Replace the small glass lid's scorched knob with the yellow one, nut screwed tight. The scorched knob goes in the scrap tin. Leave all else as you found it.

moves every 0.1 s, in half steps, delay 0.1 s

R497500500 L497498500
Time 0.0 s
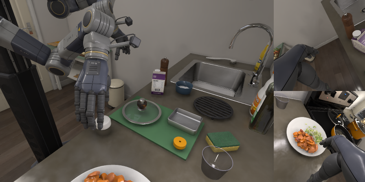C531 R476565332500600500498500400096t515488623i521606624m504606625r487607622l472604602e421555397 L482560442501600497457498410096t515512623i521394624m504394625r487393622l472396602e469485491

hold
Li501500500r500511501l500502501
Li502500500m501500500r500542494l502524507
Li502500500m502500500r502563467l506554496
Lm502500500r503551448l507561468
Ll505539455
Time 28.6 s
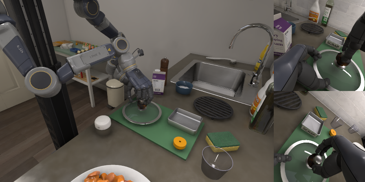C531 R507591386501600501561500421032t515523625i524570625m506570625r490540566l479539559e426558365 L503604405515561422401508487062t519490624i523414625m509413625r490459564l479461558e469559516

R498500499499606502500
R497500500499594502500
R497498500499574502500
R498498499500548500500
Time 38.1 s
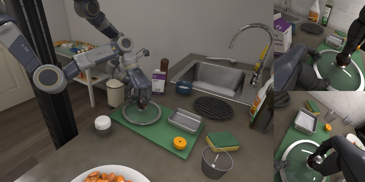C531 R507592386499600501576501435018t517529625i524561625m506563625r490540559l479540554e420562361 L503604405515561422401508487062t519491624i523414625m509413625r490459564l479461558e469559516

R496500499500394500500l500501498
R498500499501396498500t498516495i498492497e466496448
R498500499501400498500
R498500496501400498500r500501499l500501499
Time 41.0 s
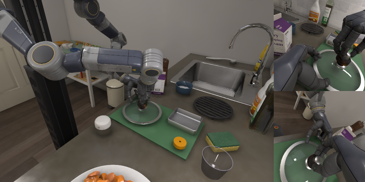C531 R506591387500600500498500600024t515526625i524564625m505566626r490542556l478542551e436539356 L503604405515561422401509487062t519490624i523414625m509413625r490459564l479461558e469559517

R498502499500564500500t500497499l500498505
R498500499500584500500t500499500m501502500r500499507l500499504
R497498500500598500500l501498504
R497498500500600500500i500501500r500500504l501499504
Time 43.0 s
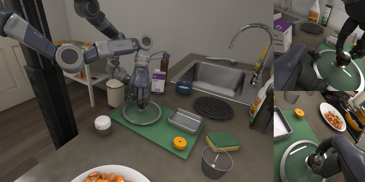C531 R507591386500600500486500401033t515523625i524570625m506571626r491540566l479539559e439547383 L503604405515561422401508487062t519490624i523414625m509413625r490459564l479461558e469559516

R497500498
hold
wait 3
R498500499
hold
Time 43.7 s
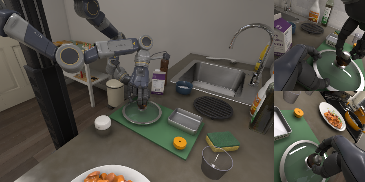C531 R507591386500600500487500401033t515523625i524570625m506571626r491540566l479539559e439547384 L503604405515561422401508487062t519490624i523414625m509413625r490459564l479461558e469559516

hold
R500502497t500506500i500496500m500494500
hold
Rt500506500i500496501m500494500
R498500499501498498500t500501500i500496501m500494500
R498500499i500495500m500494500
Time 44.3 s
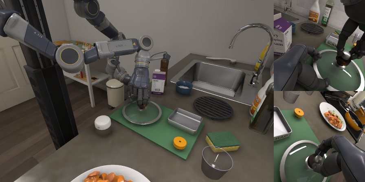C531 R507592386500600500487500401023t515528625i524566626m506565626r491540566l479539559e438547383 L503604405515561422401508487062t519490624i523414625m509413625r490459564l479461558e469559516

Ri500493499m500499499
R497500500500498500500i500493499
R499500502500496500500t500501499i500494500
R499500502500488500500t500506498i499499499m500495499
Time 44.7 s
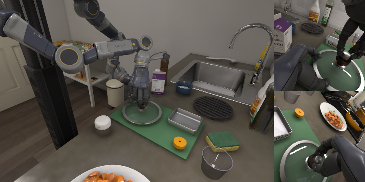C531 R507592386500600500488500401021t515526625i524561626m506564626r491540566l479539559e438547383 L503604405515561422401509487062t519490624i523414625m509413625r490459564l479461558e469559516

R497500500500474500500t501512497i499496498m500493498r499500498l500501498e491514476
R497500500500456500500t501513497i499495498m499492498r500500497l501500497
R498500499500438500500i499494498l501500497
R496498499500418500500t499512497r500500497l501500497
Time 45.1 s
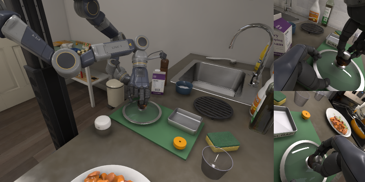C531 R507592386500600500508500400018t516528624i524561625m506563625r490540564l479539558e436551378 L503604405515561422401508487062t519490624i523414625m509413625r490459564l479461558e469559516

R496500499500402500500r500500497e443542423
R496500499500396500500t498514496i499494498m500493497l500500498
R496500499500396500500t498516496i498493498m500492497r500500497l500500498
R496500499502396501500l500500498
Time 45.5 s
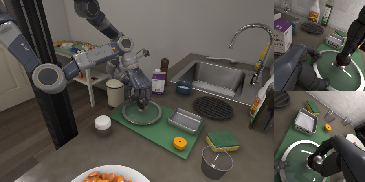C531 R507592387500600500576500435018t517529624i524560625m506562626r491540560l479539554e421561360 L503604405515561422401508487062t519491624i523414625m509413625r490459564l479461558e469559516

R496500499503394500500r500501497l500501498e450506440
R497500498501396498500t497515495i499492497m500491496
R497500498501400498500
R498500496502402501500r499501499l500501499
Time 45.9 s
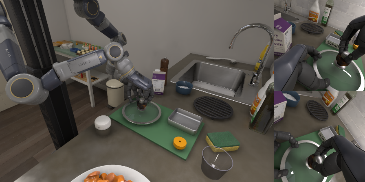C531 R506592387500600500600500508017t516530624i524560625m506563626r491541557l479540552e413560349 L503604405515561422401508487062t518491624i523414625m509414625r490459564l479461558e469559516

R498500496502404501500
R499500494503404500500
R501500496503402500500r500502499l500501500
R501500496500398500500
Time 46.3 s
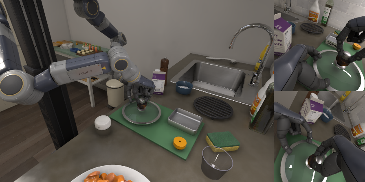C531 R506592387500600500575500566017t516529624i524560625m506563625r490541557l479541551e416555345 L503604405515561422401508487062t518491624i523414625m509414625r490459564l479461558e469559516

R501500496500396500500
R501498498502408501500
R501498498502428501500
R500498500502456501500
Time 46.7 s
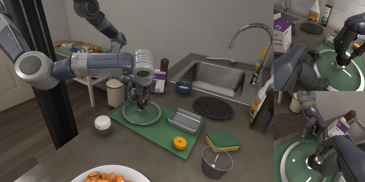C531 R506592386500600500505500600017t516529624i524560625m506563625r490543556l478542551e434540354 L503604405515561422401509487062t519491624i523414625m509413625r490459564l479461558e469559516

R500498500500482500500
hold
hold
Rt498510498i499495499m500493498
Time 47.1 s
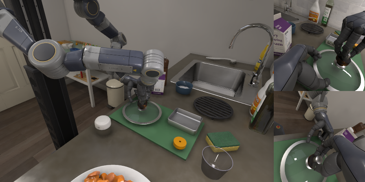C531 R506592386501600500491500600017t515529624i524560625m506563625r490543556l478542551e436538357 L503604405515561422401509487062t519490624i523414625m509413625r490459564l479461558e469559516

Rt499503499i500499499m500498499
Rt500499500i500501500m500501500
R498500499500504500500t500498500i500502500m500502500
R497498500502514501500t500497500i500503500m500503500
R497500500502526501500t500496500i500505500m500505500e479516475
R498500499500544500500t500495500i500508500m500506500r500500503l500500503
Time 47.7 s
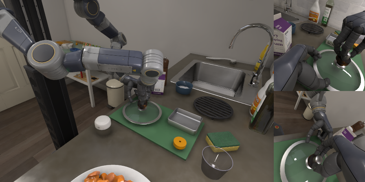C531 R506591386500600501499499600024t516526624i524563625m506566626r490543556l478542551e434540354 L503604405515561422401509487062t519490624i523414625m509413625r490459564l479461558e469559516

R498500499500562500500t500498500m500504500r500499504l500499504
R497500500500582500500r500498507l501498506
R497500500500598500500r500499504
R498498503500600500500r500500503l500500502e436560490
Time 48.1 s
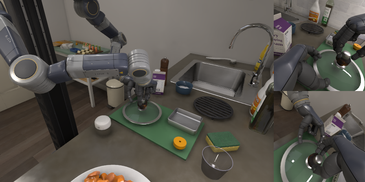C531 R506592386500600500540500591033t515523624i524570625m506571626r490542560l478540555e424548347 L503604405515561422401509487062t519490624i523414625m509413625r490459564l479461558e469559516

R498498503500598500500r500500502l500500502
R502498501500598500500
R502498501500596500500
R502500501500598500500r500499501
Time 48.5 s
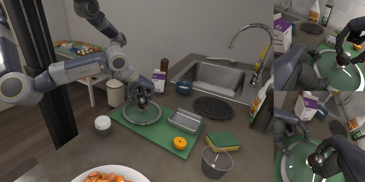C531 R506592386500600500595500531033t515523624i524570625m506571626r490541564l478540559e413560348 L503604405515561422401509487062t519490624i523414625m509413625r490459564l479461558e469559516

R500500500500604500500l500499501
R500500500500606500500r500499501
R501500498499606502500
R501502498499606502500r500500501
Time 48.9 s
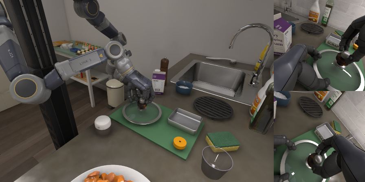C531 R507592386501600501590500457033t516523624i524570625m506571626r490540565l478539560e419562360 L503604405515561422401509487062t519490624i523414625m509413625r490459564l479461558e469559516

R501500498499608502500
R500500500499608502500e570456574
R500498500499606502500
R498498499500592503500
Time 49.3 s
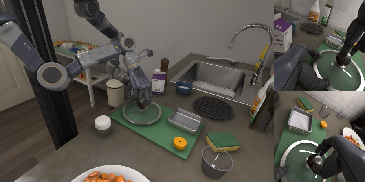C531 R507592386501600501541500409033t516523624i524570625m506571626r490540566l478539560e429557371 L503604405515561422401509487062t519490624i523414625m509413625r490459564l479461558e469559516

R497500500500572503500
R497500500499546502500
hold
R497498498500504500500
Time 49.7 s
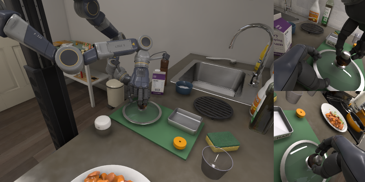C531 R507592386500600500486500401033t516523624i524570625m506571626r490540566l478539560e439547384 L503604405515561422401509487062t519490624i523414625m509413625r490459564l479461558e469559516

hold
hold
hold
R499500502t499505500i500496500m501494499
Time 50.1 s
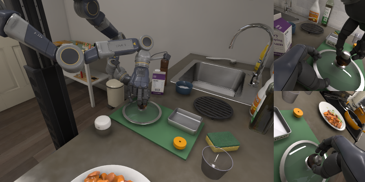C531 R507592386500600500486500401033t516523624i524570625m506571626r490540566l478539560e439547384 L503604405515561422401509487062t519490624i523414625m509413625r490459564l479461558e469559516

R499500502500498500500
Rt500505500i500496500
Rt500504500i500496500m500495500
R498500499501498498500t500502500i500496500m500501500
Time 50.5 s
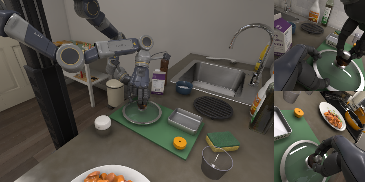C531 R507592386500600500486500401023t515528624i524566625m507565625r490540566l478539560e439547384 L503604405515561422401509487062t519490624i523414625m509413625r490459564l479461558e469559516

Rt500499500i500496500m500501500
R498502499500498500500i500495500
R498500499500496500500
R497500500500488500500t500504499i499499500m500499500
